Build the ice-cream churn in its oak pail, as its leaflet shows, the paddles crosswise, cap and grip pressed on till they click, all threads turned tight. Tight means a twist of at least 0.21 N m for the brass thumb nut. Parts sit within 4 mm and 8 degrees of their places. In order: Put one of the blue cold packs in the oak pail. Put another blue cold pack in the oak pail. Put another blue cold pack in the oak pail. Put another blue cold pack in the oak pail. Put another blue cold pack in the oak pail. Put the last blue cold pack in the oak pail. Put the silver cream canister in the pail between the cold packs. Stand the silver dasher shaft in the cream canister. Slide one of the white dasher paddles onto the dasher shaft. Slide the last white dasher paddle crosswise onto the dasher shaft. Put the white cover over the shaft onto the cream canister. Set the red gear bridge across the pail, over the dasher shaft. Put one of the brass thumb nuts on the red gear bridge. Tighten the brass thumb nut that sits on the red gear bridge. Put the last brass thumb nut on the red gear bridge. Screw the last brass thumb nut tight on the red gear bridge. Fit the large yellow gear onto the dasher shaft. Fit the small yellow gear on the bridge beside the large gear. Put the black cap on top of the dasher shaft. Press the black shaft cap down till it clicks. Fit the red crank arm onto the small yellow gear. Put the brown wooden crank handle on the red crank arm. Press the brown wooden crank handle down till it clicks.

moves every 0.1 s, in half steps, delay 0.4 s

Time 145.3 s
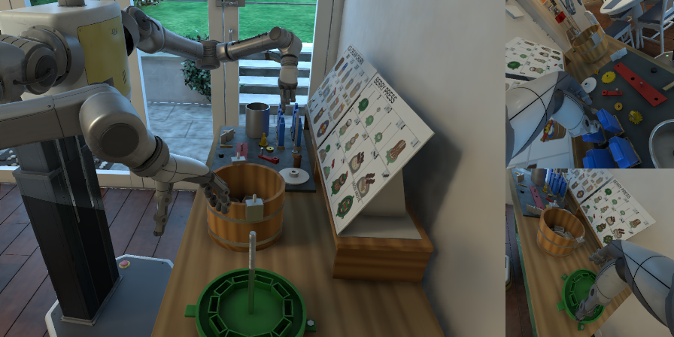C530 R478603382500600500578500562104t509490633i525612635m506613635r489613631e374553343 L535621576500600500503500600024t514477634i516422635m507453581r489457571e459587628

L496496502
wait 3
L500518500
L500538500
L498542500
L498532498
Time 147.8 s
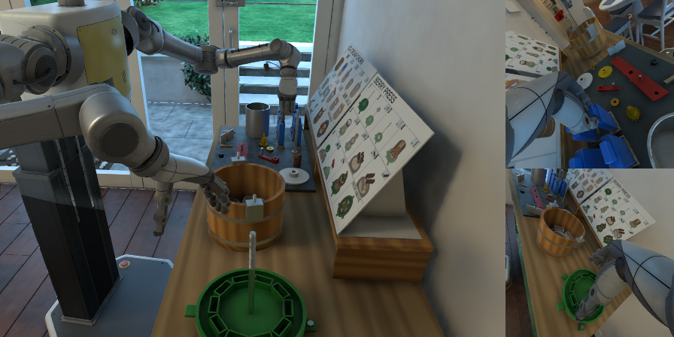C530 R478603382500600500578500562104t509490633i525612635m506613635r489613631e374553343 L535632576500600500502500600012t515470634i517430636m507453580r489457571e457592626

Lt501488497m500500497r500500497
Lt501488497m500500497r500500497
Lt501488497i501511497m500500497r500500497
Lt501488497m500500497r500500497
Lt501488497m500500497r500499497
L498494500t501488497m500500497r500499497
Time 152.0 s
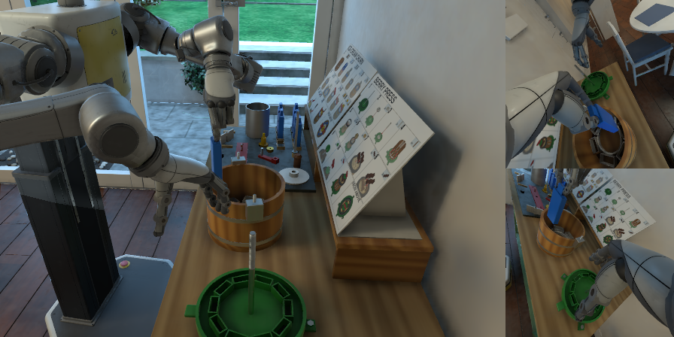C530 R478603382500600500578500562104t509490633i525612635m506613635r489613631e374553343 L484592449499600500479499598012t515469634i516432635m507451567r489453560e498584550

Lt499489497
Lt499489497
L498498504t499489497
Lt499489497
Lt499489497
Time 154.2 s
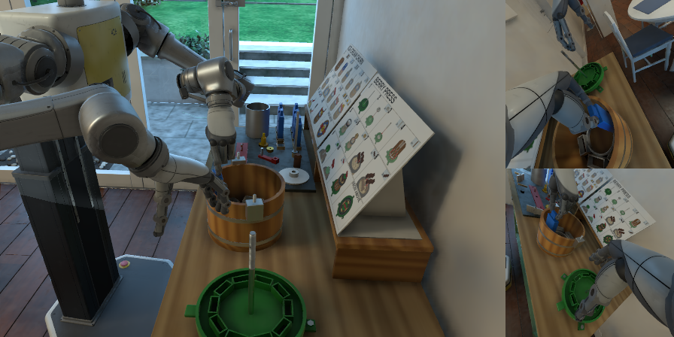C530 R478603382500600500578500562104t509490633i525612635m506613635r489613631e374553343 L485617449500600501479499598012t515469634i516432635m507451567r489453560e490599555

L498522502t498489497
L498516502t498489497
L498512502t498489497
L498508502t498489497
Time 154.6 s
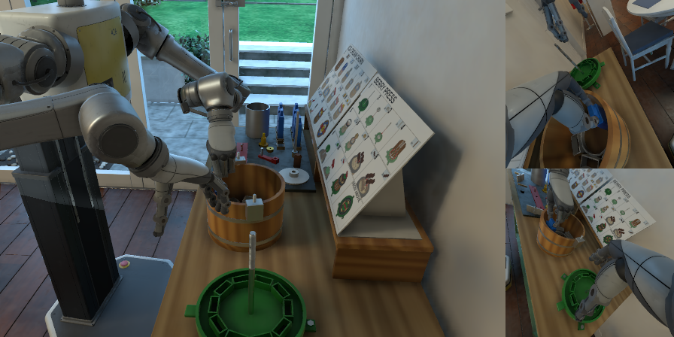C530 R478603382500600500578500562104t509490633i525612635m506613635r489613631e374553343 L485626449500600500479499598012t515469634i516432635m507451567r489453560e487604557

Lt498489497
Lt498489497
Lt498489497
Lt498489497
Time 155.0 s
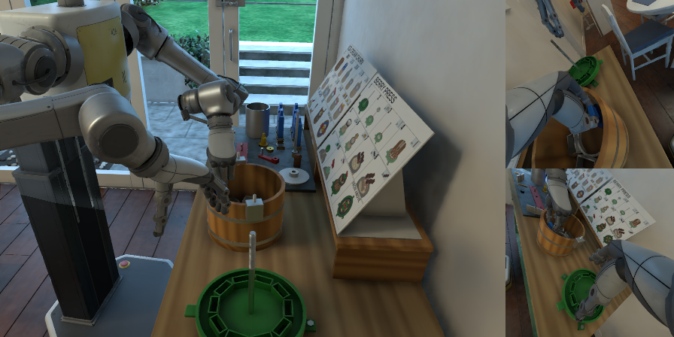C530 R478603382500600500578500562104t509490633i525612635m506613635r489613631e374553343 L485630449500600500479500598012t515469634i516432635m507451567r489453560e486606558

Lt498491498i501509498
Lt499497499i500503499
Lt500501500i500499500
hold
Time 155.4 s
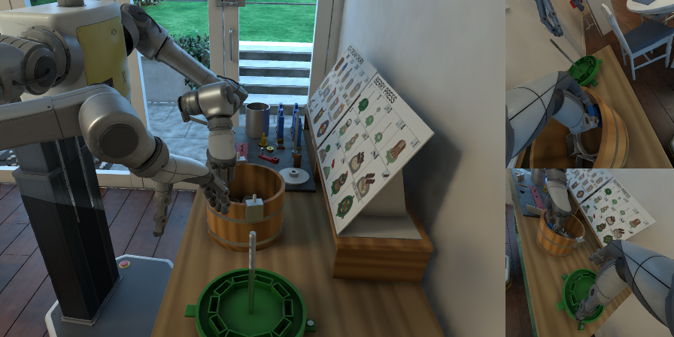C530 R478603382500600500578500562104t509490633i525612635m506613635r489613631e374553343 L485631449500600500479500598012t515469634i516432635m507451567r489453560e485606558

Lt500501500i500499500
Lt500501500
Lt500503500i500497500
Lt499505500i500494500m500501503r500501503
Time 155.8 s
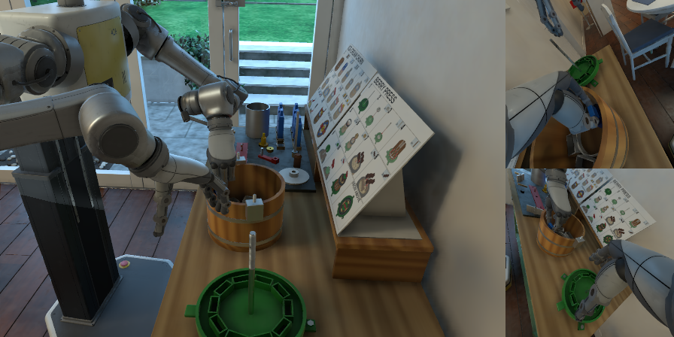C530 R478603382500600500578500562104t509490633i525612635m506613635r489613631e374553343 L485631449500600500479500598013t515470634i516431635m507451567r489453560e485606558

Lm500501505r500501506
Lt500502500m500500507
Lm500500507r500501506
Lr500502505
Lr500502504
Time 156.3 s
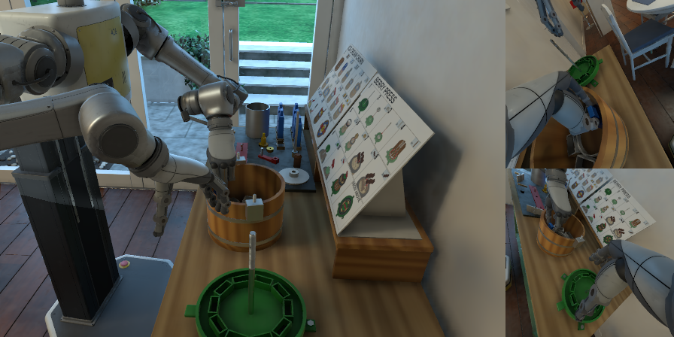C530 R477603382500600500578500562104t509490633i525612635m506613635r489613631e374553343 L485631449500600500479500598018t515473634i516427636m507451568r489454561e485606558

Lm500500502
Lm500500502r500500501
hold
L498494504t500502500i500498500m500500502
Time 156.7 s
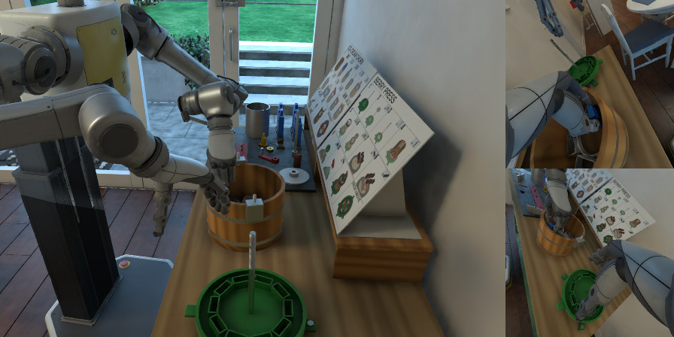C530 R477603382500600500578500562104t509490633i525612635m506613635r489613631e374553343 L485631449500600500479500598022t514475634i516423636m507452576r489455569e485606558

L498470504
L500442504m500501501
L502424506m500501501
L504422512500502500500
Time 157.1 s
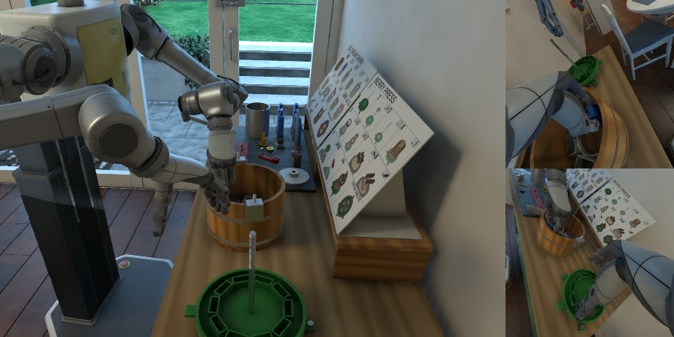C530 R478603382500600500578500562104t509490633i525612635m506613635r489613631e374553343 L485631449500600500479500598022t514475634i516423636m507452578r489456571e485606558

L515442536
L530466565500504500500
L547484595500506500500
L559490616500506500500
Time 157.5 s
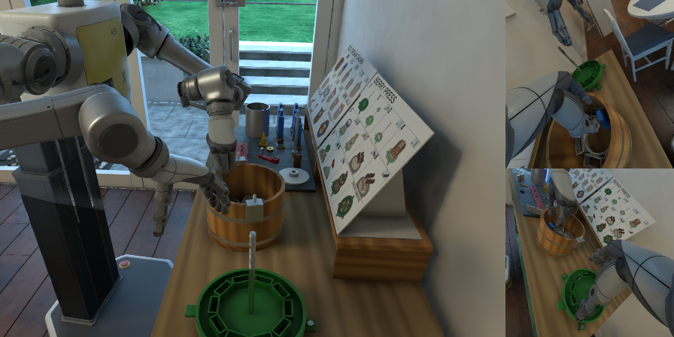C530 R478603382500600500578500562104t509490633i525612635m506613635r489613631e374553343 L485619450500600500479500598024t514477634i516421636m507453580r489456571e489601556

L564492626500506500500
L564492628500506502500e474472621
L564492628500506502500e469468615
L564492630502506500500e465462607
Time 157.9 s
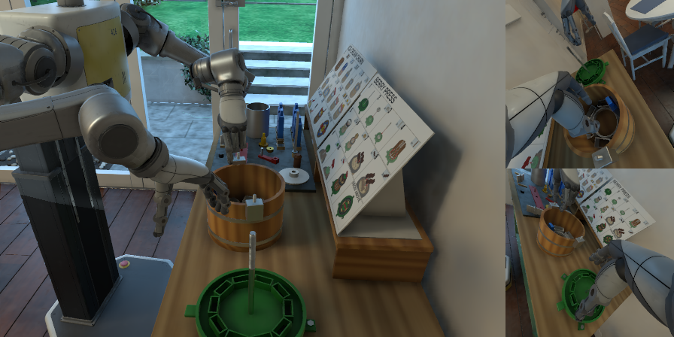C530 R478603382500600500578500562104t509490633i525612635m506613635r489613631e374553343 L493612464500600500482500598024t514477634i516421636m507453580r489456571e492595568

L566492630502506500500
L566492630502506500500
L566492628500506500500
L564492628500508500500
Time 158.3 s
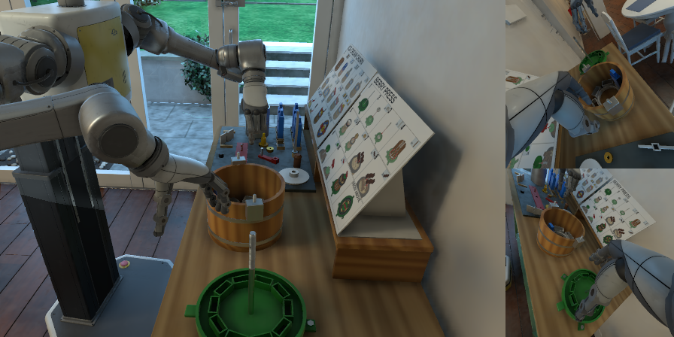C530 R478603382500600500578500562104t509490633i525612635m506613635r489613631e374553343 L507611491500600499487501599024t514477634i516421636m507453580r489456571e486589594

L564492628502508500500
L564492628502506500500
L566492628502506500500
L566492628502506500500
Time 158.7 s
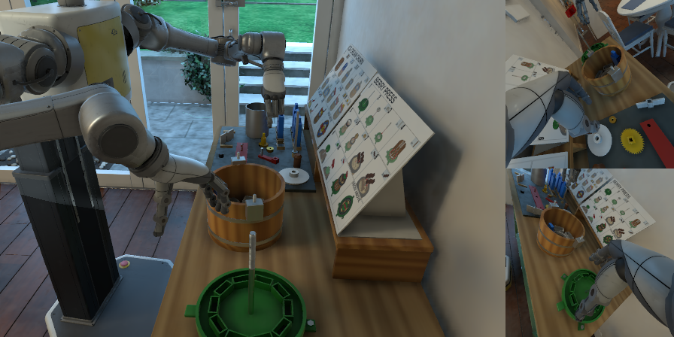C530 R478603382500600500578500562104t509490633i525612635m506613635r489613631e374553343 L521610518500600499491501600024t514477634i516421636m507453580r489456571e478580614

L564492628502506500500
L562492626502506500500
L557498612502506498500
L549508595502506498500
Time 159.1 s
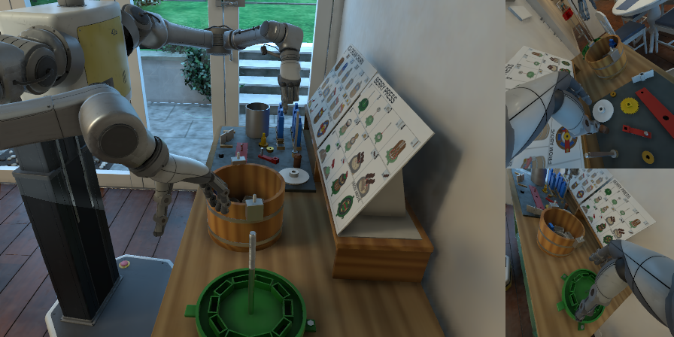C530 R477603382500600500578500562104t509490633i525612635m506613635r489613631e374553343 L535608544500600499496501600024t514477634i516421636m507453580r489456571e471573624

L534534567
L519560539
L506566514
L500556504
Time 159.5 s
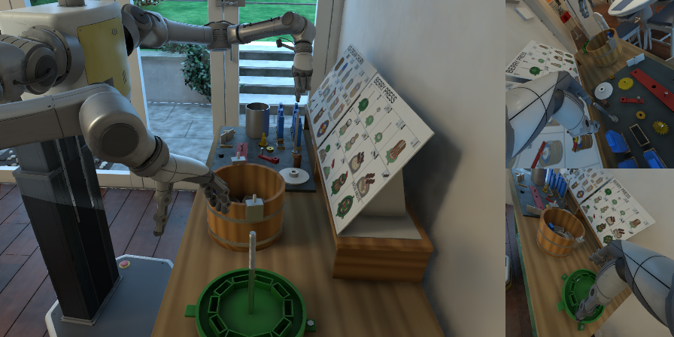C530 R478603382500600500578500562104t509490633i525612635m506613635r489613631e374553343 L548607569500600499501501600024t514477634i516421636m507453580r489456571e471569625

L498532498
hold
hold
hold
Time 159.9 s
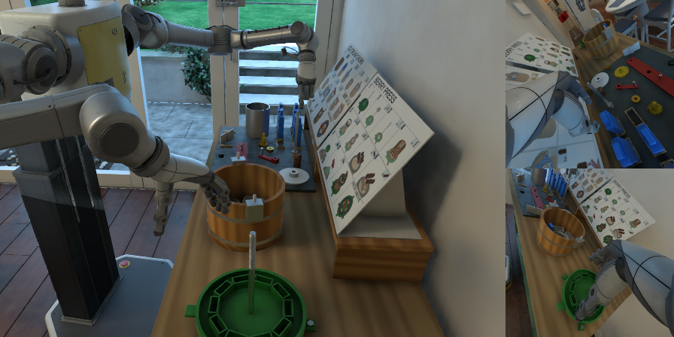C530 R478603382500600500578500562104t509490633i525612635m506613635r489613631e374553343 L552618576500600499502501600024t514477634i516421636m507453580r489456571e472572623

hold
L498498502
L498508502500502500500
L498528500
L498540498
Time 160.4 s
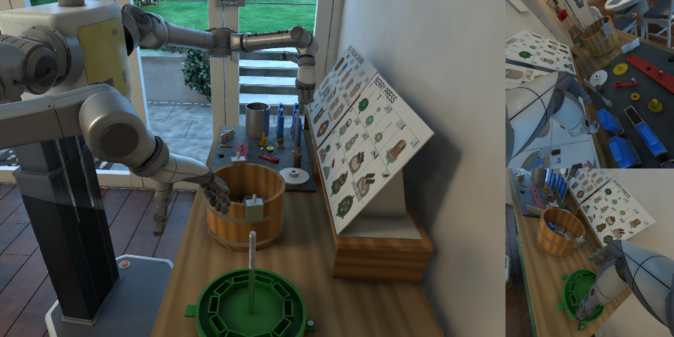C530 R478603382500600500578500562104t509490633i525612635m506613635r489613631e374553343 L552621576500600500502500600024t514477634i516421636m507453580r489456571e472574623

L498536500
L498526500
L496522500
L496516500
L498508502
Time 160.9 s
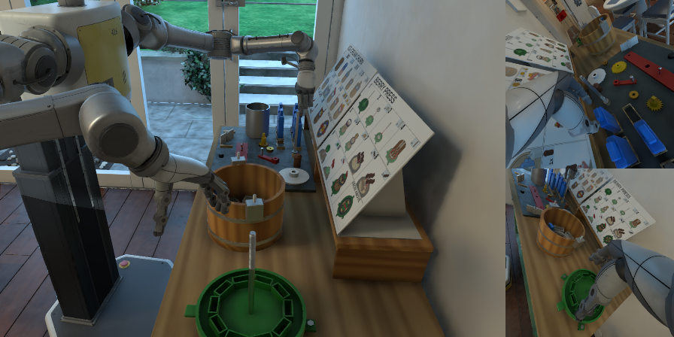C530 R478603382500600500578500562104t509490633i525612635m506613635r489613631e374553343 L552626576500600500503500600024t514477634i516421636m507453580r489456571e472577622

hold
hold
Lt501497500i500504500
Lt501495500i500506500
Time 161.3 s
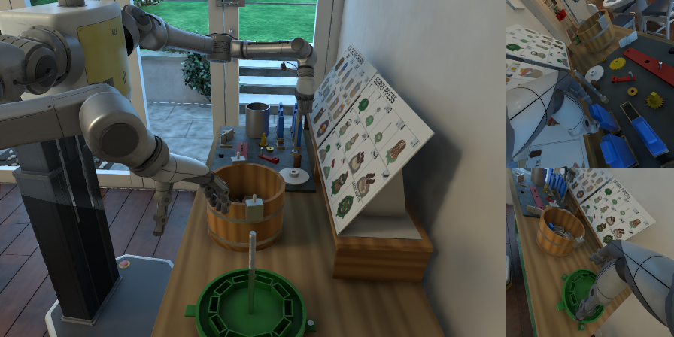C530 R478603382500600500578500562104t509490633i525612635m506613635r489613631e374553343 L551631576500600500503500600024t514477634i516421636m507453580r489456571e471579621

hold
Lt501496501i500506500
Lt501497501i500506500
Lt501496500i500506500
Lt501494500i500506500
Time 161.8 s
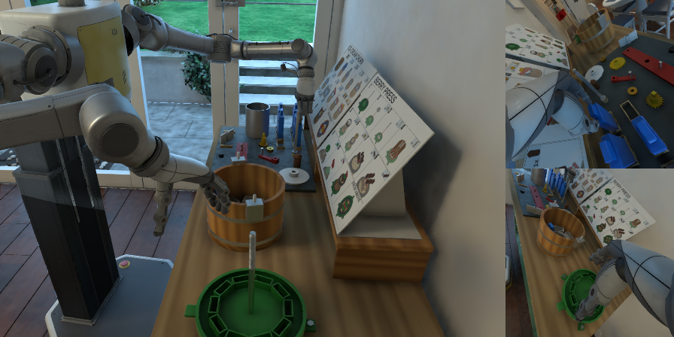C530 R478603382500600500578500562104t509490633i525612635m506613635r489613631e374553343 L552632576500600500503500600020t514475634i516424636m507453580r489456571e471579621

Lt500497499i500503499
Lt501494499i501507498m500500499r500500499
Lt501490497i502511496m500500496r500500497
Lt501487496i502513496
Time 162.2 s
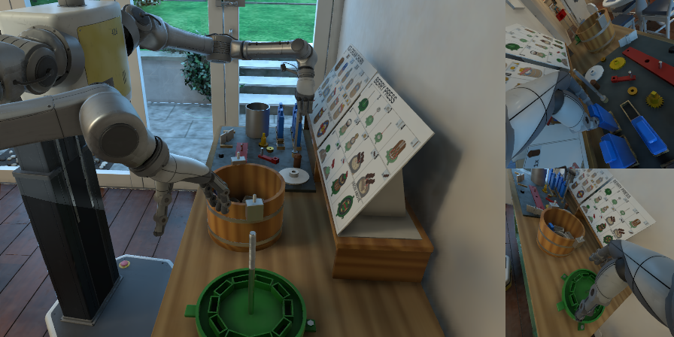C530 R478603382500600500578500562104t509490633i525612635m506613635r489613631e374553343 L552632576500600500503500600013t515471635i516430636m507453580r489456571e471579621

Lt501487496m500500496r500500497
Lt501487497m500500497r500500497
Lt501487497m500500497r500500497
Lt501487497m500500497r500500497
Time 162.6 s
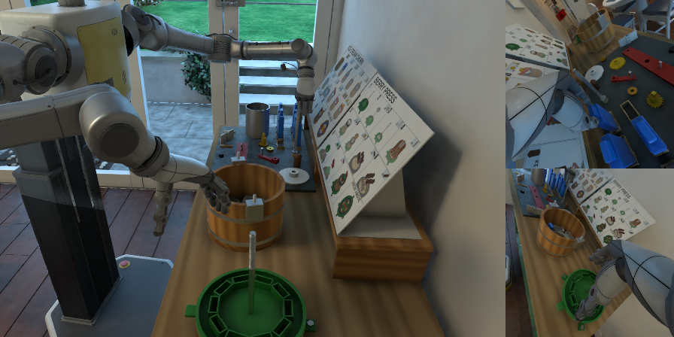C530 R478603382500600500578500562104t509490633i525612635m506613635r489613631e374553343 L552632576500600500503500600011t515470635i517432636m507453579r489456570e471579621

Lt501487497m500500497r500499497
Lt501487497m500500497r500499497
Lt501487497m500500497r500499497
Lt501487497m500500497
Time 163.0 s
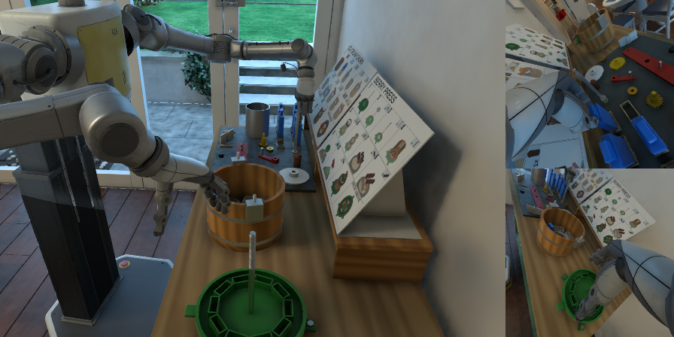C530 R478603382500600500578500562104t509490633i525612635m506613635r489613631e374553343 L552632576500600500503500600011t515470634i517432635m507453575r489456566e471579621

L496498498t501487497m500499497r500499498
Lt501487497
Lt501487497r500498499
Lt501487497m500499499
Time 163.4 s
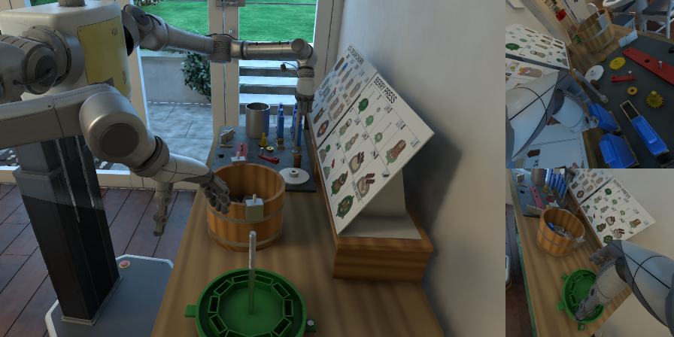C530 R478603382500600500578500562104t509490633i525612635m506613635r489613631e374553343 L552632576500600500503500600011t515469634i517432635m507453571r489455562e471579621

Lt501487497
L498496500t501487497
L498486500t501487497
L498472500t501487497
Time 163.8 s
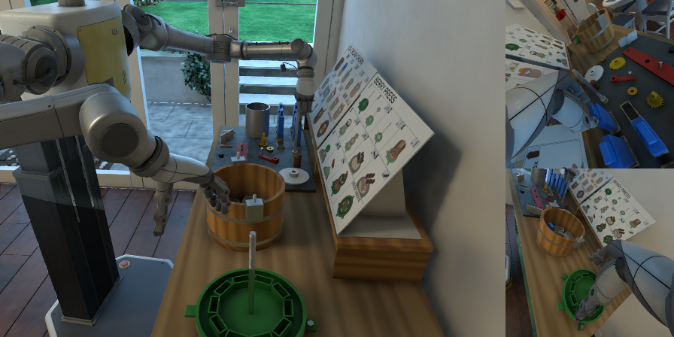C530 R478603382500600500578500562104t509490633i525612635m506613635r489613631e374553343 L551632576500600500503500600011t515469634i517432635m507452568r489453560e471579621

L498450502t501487497
L498428502t501487497e510464506
L498404500t501487497e512450508
L496388498500502500500t501487497
L494374494t501487497
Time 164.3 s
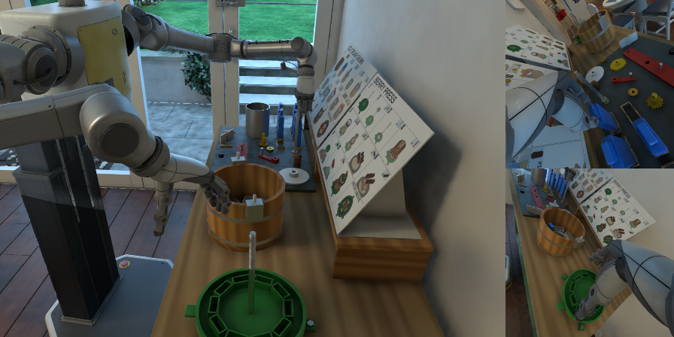C530 R478603382500600500578500562104t509490633i525612635m506613635r489613631e374553343 L552630576500600500503500600012t515469635i517432635m507451567r489453560e471578621

L490372486500504500500t501487497
L481380471500506502500t501487497
L471392455500510502500t501487497
L460412435498514502500t501487497
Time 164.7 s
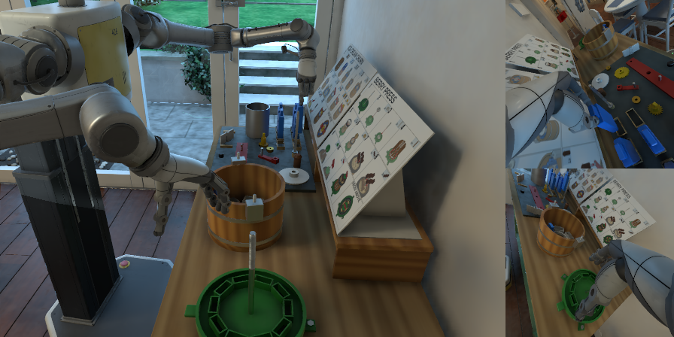C530 R478603382500600500578500562104t509490633i525612635m506613635r489613631e374553343 L551611576501600500503500600012t515469635i517432635m507451567r489453560e472569624

L452434419498518500500t501487497
L443460402500520500500t501487497e521488481
L437480392500522500500t501487497
L433496386498524502500t501487497
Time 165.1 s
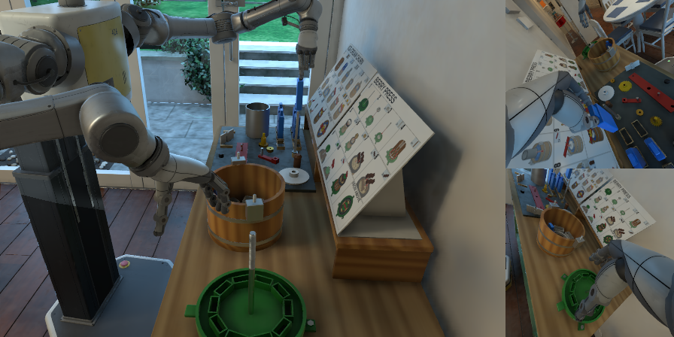C530 R478603382500600500578500562104t509490633i525612635m506613635r489613631e374553343 L548587570500600501507499600012t515469635i517432635m507451567r489453560e475559623

L433504384498524502500t501487497
L431508384498526502500t501487497
L431510382498526500500t501487497
L431510382498524500500t501487497
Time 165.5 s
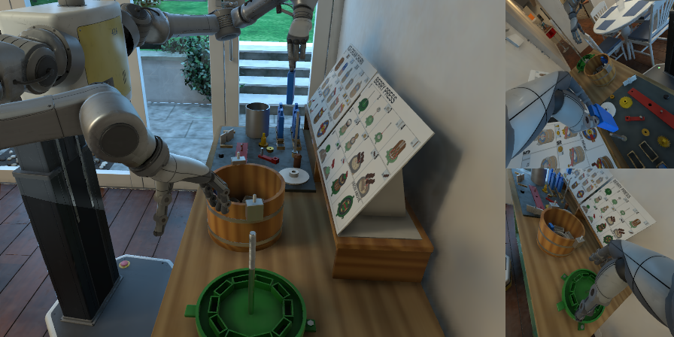C530 R478603382500600500578500562104t509490633i525612635m506613635r489613631e374553343 L537577550501600501521499598012t515469635i517432635m507451567r489453560e479556620

L431510384498524500500t501487497
L431510384498526502500t500487497
L431510384498526502500t500487497
L433510384498524500500t500487496e541506405
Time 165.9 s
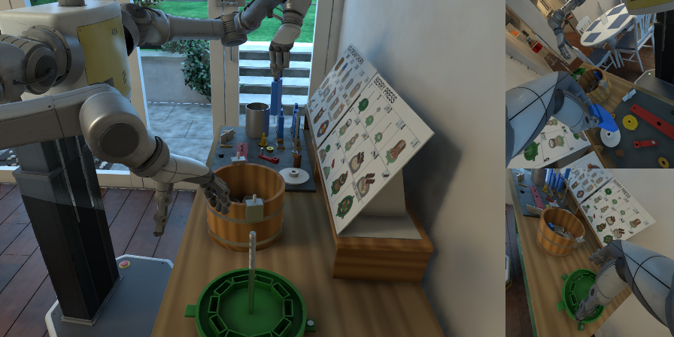C530 R478603382500600500578500562104t509490633i525612635m506613635r489613631e374553343 L524579526501600501539499592012t515469635i517432635m507451567r489453560e486560610

L433510386498524500500t500487496
L435512392498524500500t500487497
L439516400498522500500t500487497
L448524414498518500500t500487497
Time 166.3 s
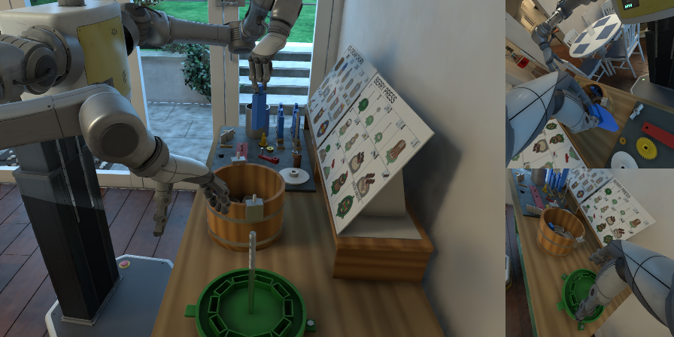C530 R478603382500600500578500562104t509490633i525612635m506613635r489613631e374553343 L510581501500600501555499584012t515469635i517432635m507451567r489453560e495564594

L460532433498514500500t500487497
L471534455498508500500t500487497
L481532473498506500500t500487497
L490528490t500487497
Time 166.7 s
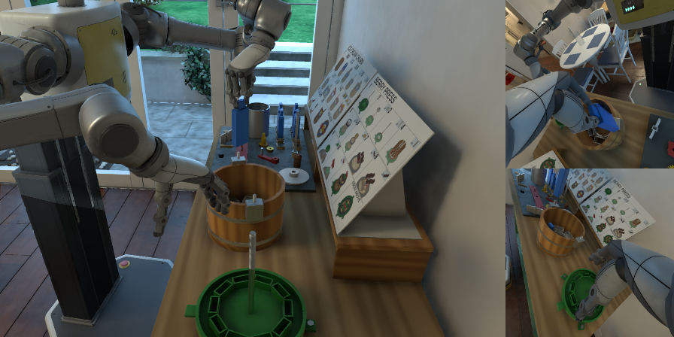C530 R478603382500600500578500562104t509490633i525612635m506613635r489613631e374553343 L497584478500600501568499573012t515470635i517432635m507451567r489453560e502565573

L496522498t500487497
L498510502t500487497
Lt500487496
Lt500487496
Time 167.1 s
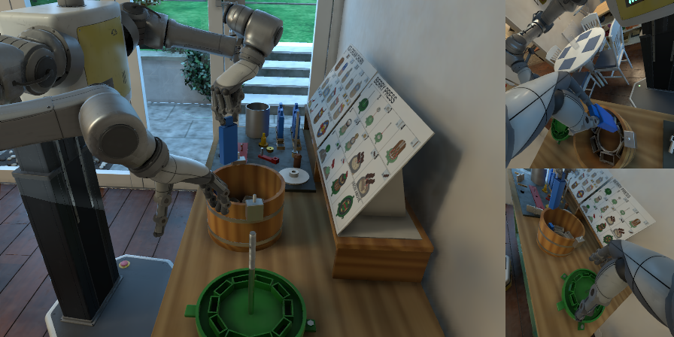C530 R478603382500600500578500562104t509490633i525612635m506613635r489613631e374553343 L490591467500600501574499568012t515469635i517432635m507451567r489453560e502569563

Lt500487497
Lt500487497
Lt500487497
L498498504t500487497
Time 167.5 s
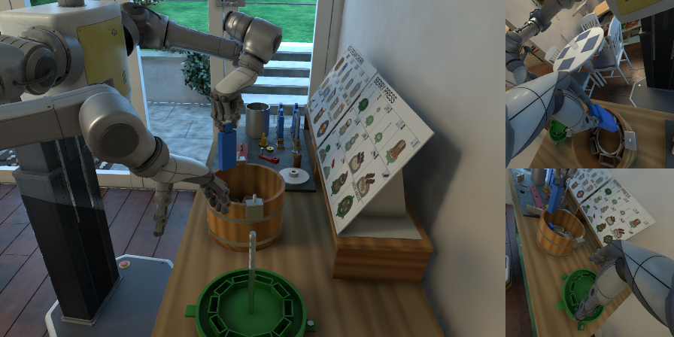C530 R478603382500600500578500562104t509490633i525612635m506613635r489613631e374553343 L490594466500600500574499567012t515469635i517432635m507451567r489453560e502571562

L498500506t500487497
Lt500487497
Lt500487497
Lt500487497
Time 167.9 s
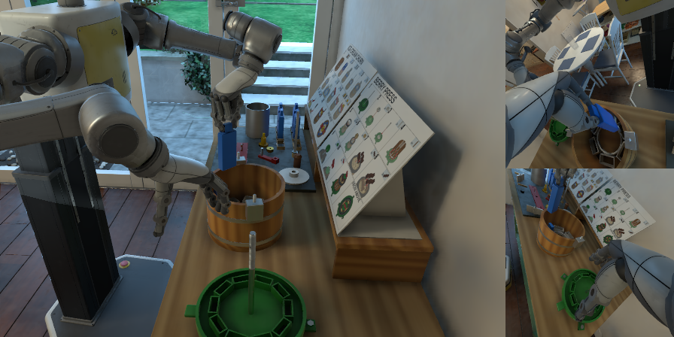C530 R478603382500600500578500562104t509490633i525612635m506613635r489613631e374553343 L490594466500600500574500567012t515469635i517432635m507451567r489453560e502571562

Lt500487496
L498500502t500487496
L498506502t500487496
L498518502t500487497
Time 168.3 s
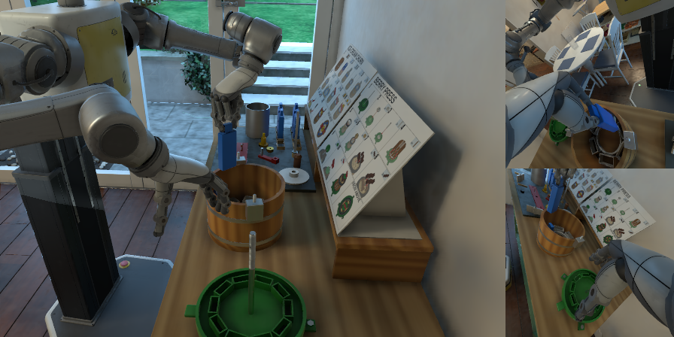C530 R478603382500600500578500562104t509490633i525612635m506613635r489613631e374553343 L490594467500600500574500567012t515470635i517432635m507451567r489453560e502571563

L500528500t500487497
L500542500t500487497
L498558500500498500500t500487497
L498570502t500487497
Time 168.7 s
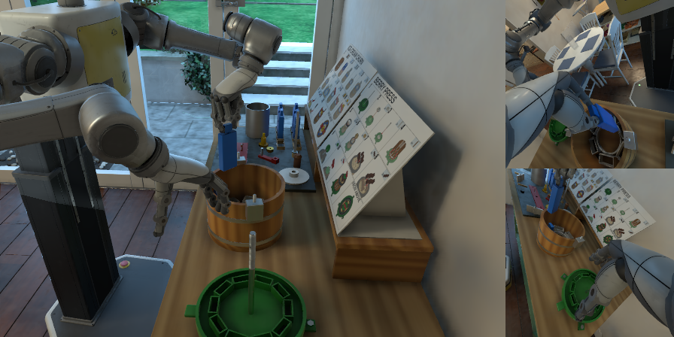C530 R478603382500600500578500562104t509490633i525612635m506613635r489613631e374553343 L490595467500600500574499567012t515469634i517432635m507451567r489453560e502572563

L500570504t500487497
L498566504t500487497
L498560502t500487497
L498550502498500498500t500487497
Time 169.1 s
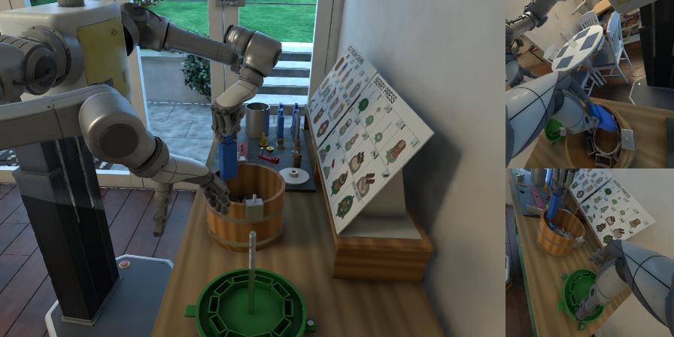C530 R478603382500600500578500562104t509490633i525612635m506613635r489613631e374553343 L490604466500600501574500568012t515470634i517432635m507451567r489453560e500577563

L498540502t500487497
L498532502t500487496
L498528502t500487496
L498522502t500487496
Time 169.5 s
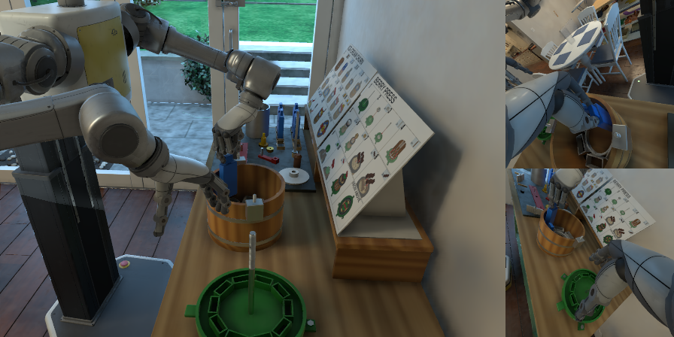C530 R478603382500600500578500562104t509490633i525612635m506613635r489613631e374553343 L490619466500600501573500568012t515470635i517432635m507451567r489453560e497585565

L498518502t500487497
L498514502t500487497
L498510504t500487497
L498504504t500487497
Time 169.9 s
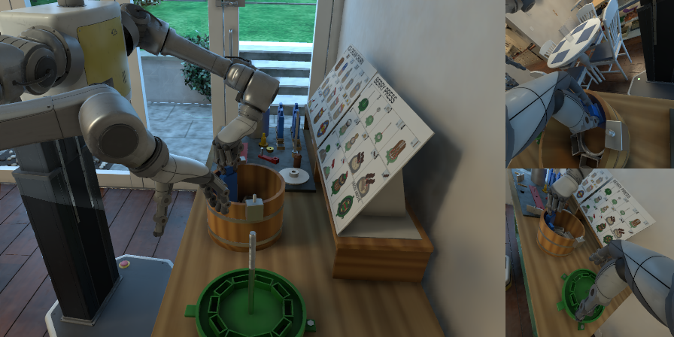C530 R478603382500600500578500562104t509490633i525612635m506613635r489613631e374553343 L490627466500600500573500568012t515469634i517432635m507451567r489453560e495590565

L498500502t500487497
Lt500487497
L498498502t500487497
Lt500487497
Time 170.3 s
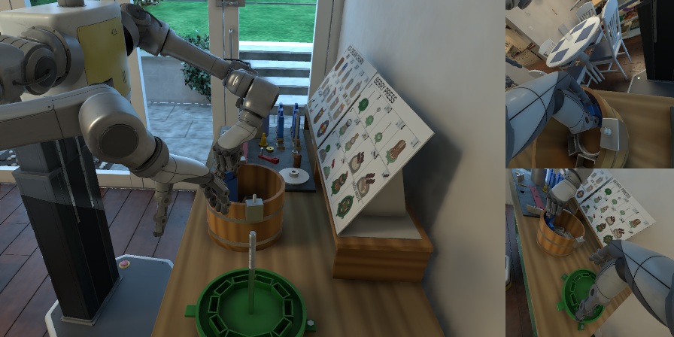C530 R478603382500600500578500562104t509490633i525612635m506613635r489613631e374553343 L490631466500600500573500568012t515469634i517432635m507451567r489453560e494592565

Lt500493499i501506499
Lt500500499i500501500
Lt500501500i500499500
hold
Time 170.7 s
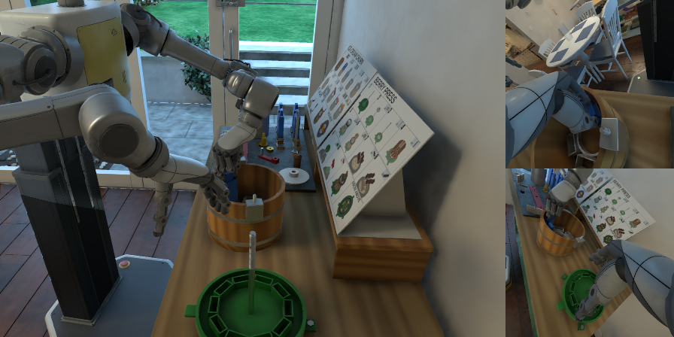C530 R478603382500600500578500562104t509490633i525612635m506613635r489613631e374553343 L490631466501600500573500568012t515470634i517432635m507451567r489453560e494592565

Lt500501500i500499500
hold
Lt499504500i500495500m500500501
Li500494500m500500502r500502505
Lt500502500m500502508
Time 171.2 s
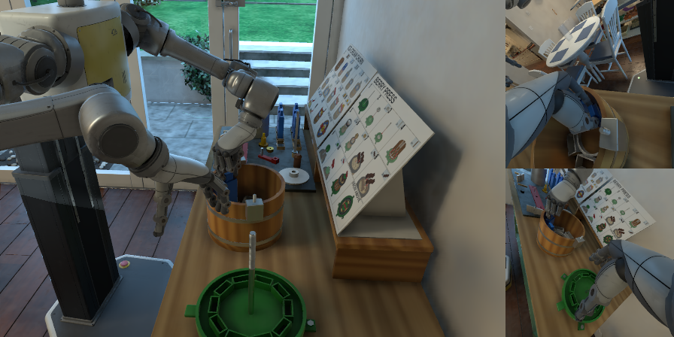C530 R478603382500600500578500562104t509490633i525612635m506613635r489613631e374553343 L490631466501600500573500568015t515471635i516430636m507451567r489453560e494592565

Lm499502509r500501506
Lm499502508r500501506
Lm499500505r500501505
Lr500502504
Lm500499502r500501502
